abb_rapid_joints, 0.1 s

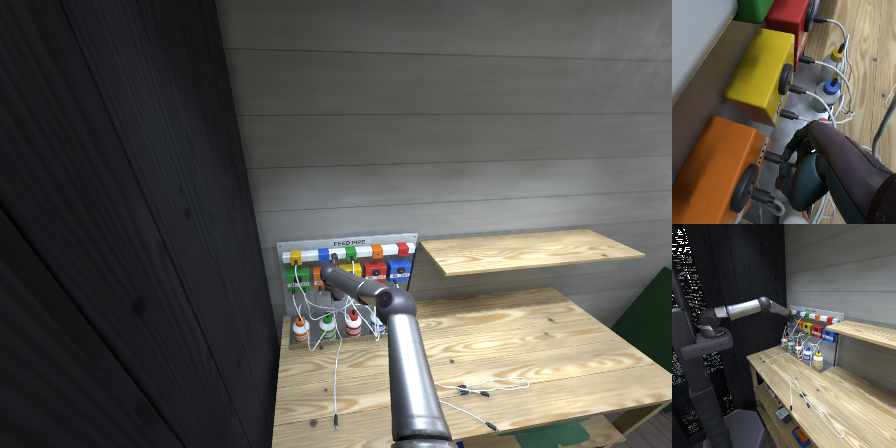R joints 10 82 48 44 106 -54 -38, 809 69 232, 48 44 -76, 0 -86 -51, 0, tips 17 39 106, 19 55 108, 7 45 63, -10 43 56, -22 41 51. Torso joints 917. Base. Camera 28 142 1011, 88 -11 -47, -13 -99 0
MoveAbsJ [9.6,81.5,48.3,44.5,105.6,-54.3,-38.4], vmax, fine, tool0;
g_MoveTo 0.0;
Set_thumb [16.9,39.2,105.5];
Set_index [18.6,55.3,108.2];
Set_middle [6.6,45.1,62.6];
Set_ring [-9.9,43.1,55.9];
Set_little [-21.6,41.5,51.0];
Set_torso [917.4];
Set_base [0.0,0.0,0.0];

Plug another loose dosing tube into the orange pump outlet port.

MoveAbsJ [8.5,82.9,49.1,39.9,106.1,-54.9,-41.3], vmax, fine, tool0;
Set_thumb [22.3,64.3,85.2];
Set_index [25.7,28.4,85.5];
Set_middle [6.6,45.1,62.5];
Set_ring [-10.0,43.4,55.7];
Set_little [-21.2,41.5,51.0];
